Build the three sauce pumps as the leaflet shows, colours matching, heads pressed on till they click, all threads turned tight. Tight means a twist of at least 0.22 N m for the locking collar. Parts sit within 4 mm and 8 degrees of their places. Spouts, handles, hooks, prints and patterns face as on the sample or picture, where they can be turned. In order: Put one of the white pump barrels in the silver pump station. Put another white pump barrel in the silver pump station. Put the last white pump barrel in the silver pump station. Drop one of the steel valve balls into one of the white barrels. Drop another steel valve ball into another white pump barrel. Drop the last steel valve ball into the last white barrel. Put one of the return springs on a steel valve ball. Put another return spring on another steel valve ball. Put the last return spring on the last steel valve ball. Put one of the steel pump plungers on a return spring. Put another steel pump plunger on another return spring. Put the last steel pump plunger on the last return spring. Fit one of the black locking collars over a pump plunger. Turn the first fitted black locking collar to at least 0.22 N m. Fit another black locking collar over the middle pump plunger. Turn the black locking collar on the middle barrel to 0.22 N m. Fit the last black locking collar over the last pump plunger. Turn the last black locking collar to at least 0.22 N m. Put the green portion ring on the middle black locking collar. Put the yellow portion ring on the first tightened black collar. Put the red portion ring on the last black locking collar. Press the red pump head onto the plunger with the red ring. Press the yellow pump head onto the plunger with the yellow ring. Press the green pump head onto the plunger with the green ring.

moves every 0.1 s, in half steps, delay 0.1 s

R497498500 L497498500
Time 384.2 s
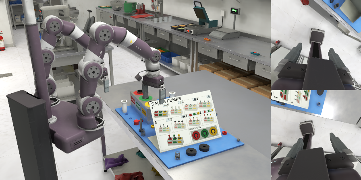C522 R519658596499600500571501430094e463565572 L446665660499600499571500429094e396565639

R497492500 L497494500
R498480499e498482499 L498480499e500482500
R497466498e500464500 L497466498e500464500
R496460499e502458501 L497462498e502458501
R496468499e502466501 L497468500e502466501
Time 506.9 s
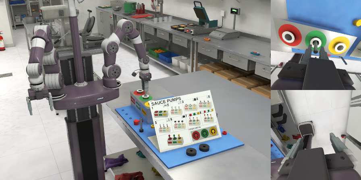C522 R373675613500600501408501461094e372582672 L514709758500600500535500406029e485590743

L498452478500504500500
L499450456500510500505
L500470428500516500500
L500498407500522502506
L499514397498524502500
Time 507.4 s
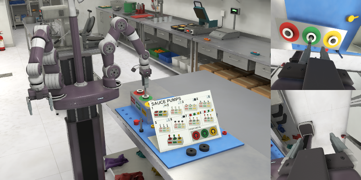C522 R373675613500600501408501461094e372581672 L514698749501600501529501404034e475585736

L497522397498524500503
L491526398498524500500
L485530400496522500500
L480534403496522500500
L476538405496524500500
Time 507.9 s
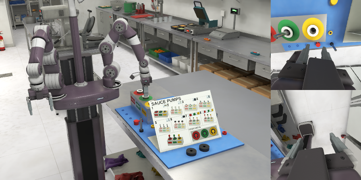C522 R373675613500600501408501461094e372581672 L512704722500600502508502400043e478586727

L474544407496524502500
L475546411496524502500
L475548417496524500500
L476546425496522500500
L480536444498518500500
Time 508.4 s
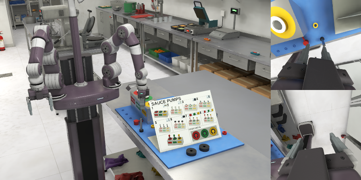C522 R373675612500600501408501461094e372581672 L506716698500600501486501401043e486593711

L486524464498514500500
L492510483
hold
L498500502
hold
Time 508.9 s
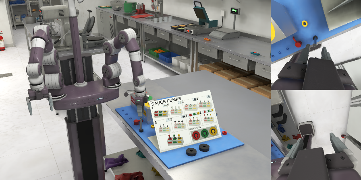C522 R373675612500600501408501461094e372582672 L503722689501600501476501403043e488598703

hold
hold
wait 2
L500500504
hold
L500498502
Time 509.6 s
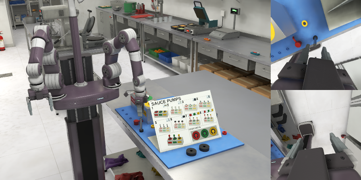C522 R373675612500600501408501461094e372582672 L503722690501600500476500403043e488598703

hold
L498506502
L498518504
L497530506
L498542504
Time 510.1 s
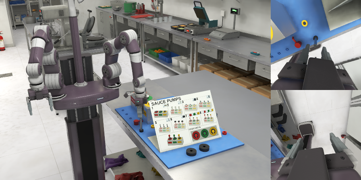C522 R373675612500600501408501461094e372582672 L503725690500600500476500403043e489599702

L498544504
L498534502
L498520502
hold
hold
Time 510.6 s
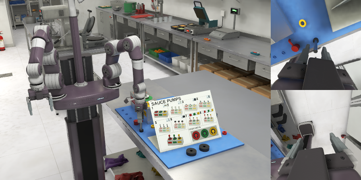C522 R373675612500600501408501461094e372582672 L503734690500600500476501403043e494608698

L500498502
L500498502500500500463
hold
hold
hold
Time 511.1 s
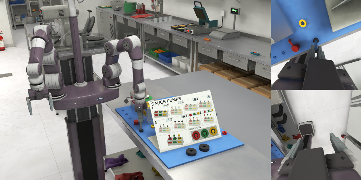C522 R373675612500600501408501461094e372582672 L503734690500600500476501403012e494608699

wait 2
Re500502500 L500484502e509484495
Re500504500 L500464502e504466500
Re500504502 L501442508e483448524
L504424517e460438550
L509416533e453436567
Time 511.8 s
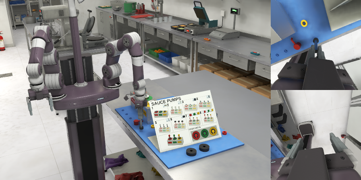C522 R373675612500600501408501461094e372582672 L503727691501600500476500403012e493601700

L513416550
L518422560
L523430567
L533438572
L538444575
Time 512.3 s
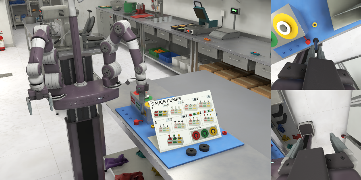C522 R373675613500600501408501461094e372582672 L507705704500600499476499403012e479586719

L544452577
L548462580
L546482577
L540500573
L530508556502500500500
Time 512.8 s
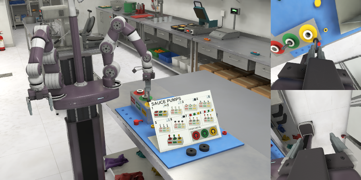C522 R373675612500600501408501461094e372582672 L519695723500600499476499403012e476583728

L518508536
L508506519
hold
hold
hold
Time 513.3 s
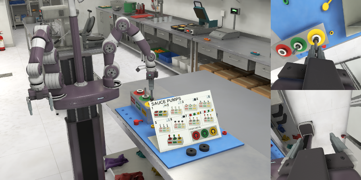C522 R373675613500600501408501461094e372582672 L524697732500600499476499403012e481585731

hold
hold
L500508500
L500518498
L498520498
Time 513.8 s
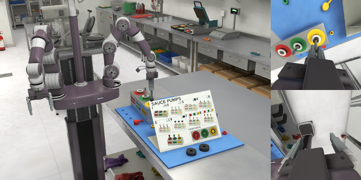C522 R373675613500600501408501461094e372582672 L524698732500600499476499403012e482585731

L500520498
L498526500
L500536500
L500538500
L500534500
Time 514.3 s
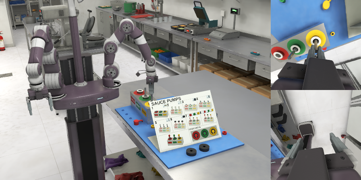C522 R373675613500600501408501461094e372582672 L523705731500600500476499403012e488588731

L500522500
hold
hold
hold
L500502500
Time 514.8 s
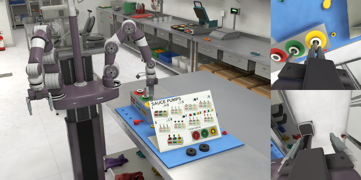C522 R373675613500600501408501461094e372582672 L523708731500600500476500403012e491590731

L500498500500500500517
hold
L500494500
L500484500
L498470502500502498503
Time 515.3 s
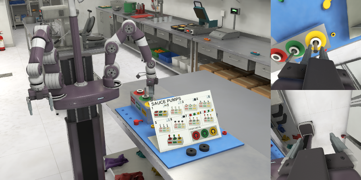C522 R373675612500600501408501461094e372582672 L524708731500600500476500403029e490589731

L500452504499510492500
L508442505496518483512
L536466506492522479500
L564500505492524479500
L574524500492524479500
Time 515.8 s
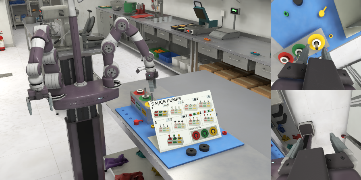C522 R372675612500600501408501461094e372582672 L529698732512599495463500407044e480585732

L569532493490522479500
L551526491488522479500
L531514493490522481500e507528511
L515504496493514487500e501514506
hold
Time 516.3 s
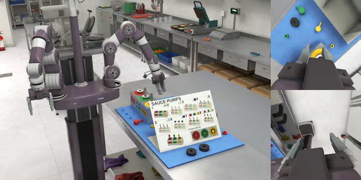C522 R373675613500600501408501461094e372582672 L543704730527595482444500417044e488592735

hold
hold
hold
B508500500
B522500500
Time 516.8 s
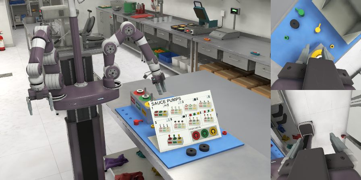C522 R373674612500600501408501461094e372582673 L544704730528594481444500417044e488593735

B537500500
B548500500
L505502487502500500500 B554500500
B555500501
B552500501
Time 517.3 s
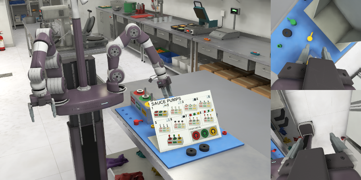C522 R383675590500600501408501461094e380583653 L553704708528594481444500417044e497593716

B543500500
B530500500
B515500500
hold
hold
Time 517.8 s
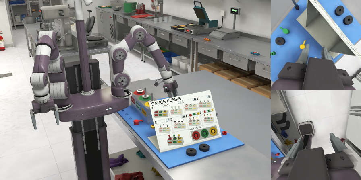C522 R389675574500600501408501461094e388582636 L560704692528594481444500417044e504593698

hold
hold
hold
hold
hold
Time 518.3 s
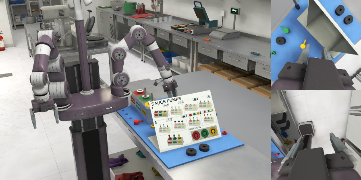C522 R389675575500600501408501461094e388582635 L559704693528594481444500417044e504593698

hold
L515500506498502498500
L538504506496506496500
L563510509495510491500
L583514513493512489500
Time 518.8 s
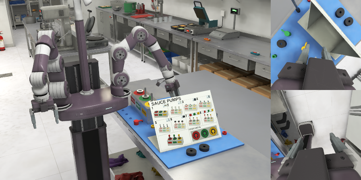C522 R389675575500600501408501461094e388582635 L565705694529593478441500419044e507595699

L593522518491512489500
L594532522491512489500
L592540524491514489500
L590546526491514487500
L588548526491512487500
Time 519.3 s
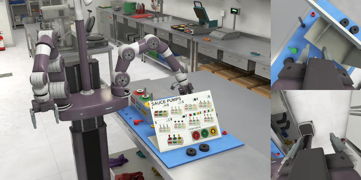C522 R389674575500600501408501461094e388582635 L590714699534588467431499427044e524609706

L588546522491512489500
L594534508491512489500
L595520492489512489500
L589500476489512489500
L578484464489510489500
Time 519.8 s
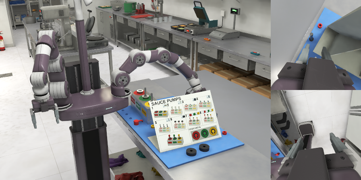C522 R389674576500600501408501461094e388582635 L615724701536581454423498436044e540632713

L558480466491508489500
L537484476495506491500
L517488488496504496500
hold
hold
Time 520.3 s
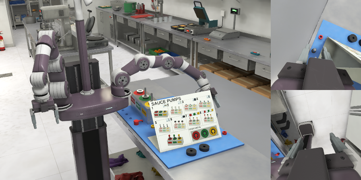C522 R389675575500600501408501461094e388582635 L627720694537577447419500442044e546642711

hold
L498498500
L498500498
L501510494
L501522490
L501538494
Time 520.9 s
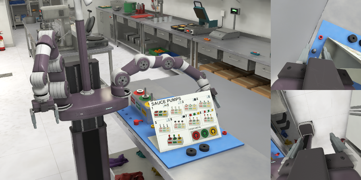C522 R389675575500600501408501461094e388582635 L627722694537576447419499442044e547643711

L498550498
L498544500
L498530500
L498514502
hold
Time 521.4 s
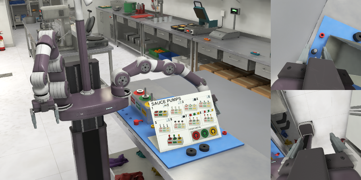C522 R389674575500600501408501461094e388582635 L627733693537576447419499442044e548652711

hold
L498496500500500500462
L498498500
hold
hold
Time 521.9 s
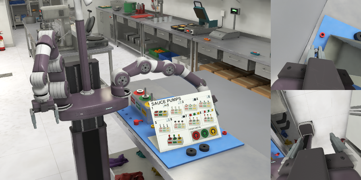C522 R389675575500600501408501461094e388582635 L628733693537576447419499442013e548652711

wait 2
L494480501
L486462502
L459448510
L426444516
L406446518500502500500
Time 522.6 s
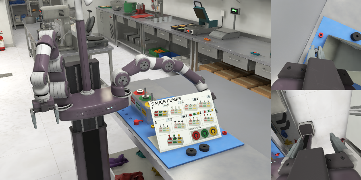C522 R389674575500600501408500461094e388582635 L624727694538576448419500441012e546644711

L399450521
Re500500502 L400450517e445416510
L402446513
L405440506
L408434498500504502500
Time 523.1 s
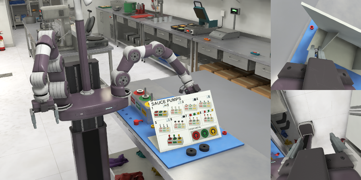C522 R389675576500600501408500461094e388582635 L598713699539576448419501441012e530620714

L412426492
L419420487
L424418482
L428416478
Re500502500 L435414473e425436468
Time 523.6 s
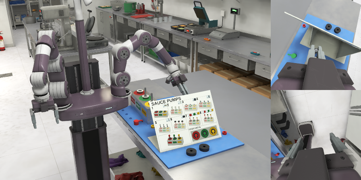C522 R389675576500600501408500461094e388582635 L576693697538576448419501442012e509600708

Re500504500 L439410469500504502500e427432466
Re500504500 L444412460e425438464
Re500504500 L451414450e424448462
Re500504500 L465418436e430460462
L480426421
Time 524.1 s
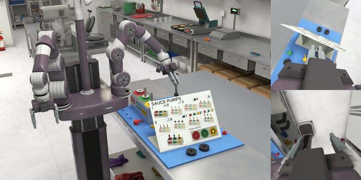C522 R389675575500600501408501461094e388583636 L560670688537577448418501443012e487584698

L504442410498502500500
L523458402
L539474400
L549484401
Re500492496 L549488405e525504495
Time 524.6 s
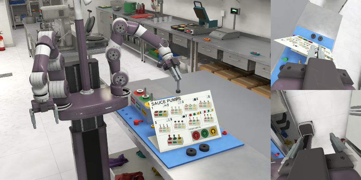C522 R389675575500600501408501461094e388583636 L562657664536577448418501443012e480580693

L544488412498502498500
L534490431
L523492454
L510494479
L503496494
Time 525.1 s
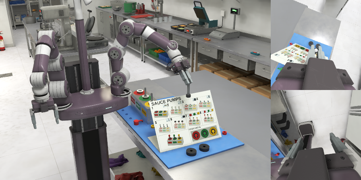C522 R389675575500600501408501461094e388582635 L572656643536577448417501444012e490582689

hold
hold
hold
B497500500
B492500500
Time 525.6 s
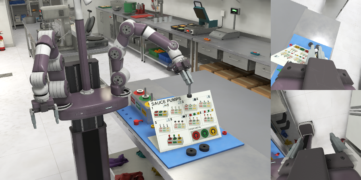C522 R389675575500600501408501461094e388582635 L573655642536577447417501444012e491583689

B486500500
B480499500
B474499500
B468499500
B463499500
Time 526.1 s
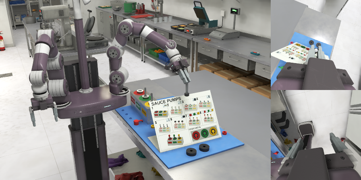C522 R385675583500600501408501461094e384582644 L569655650536577447417501444012e487583697

B458499500
B454499500
B449499500
B445498500
B441498500
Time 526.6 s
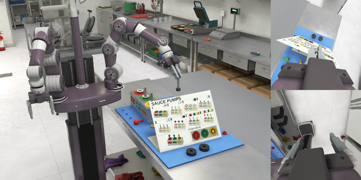C522 R376675604500600501408501461094e374582665 L560655671536577447417501444012e477583718

B438498500
B435498500
B433498500
B431498500
B429498500
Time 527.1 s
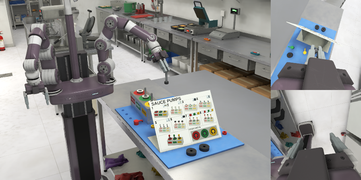C522 R361675636500600501408501461094e360582696 L545655703536577447417501444012e463583750

B427498500
B427498500
B426498500
B427498500
B428498500
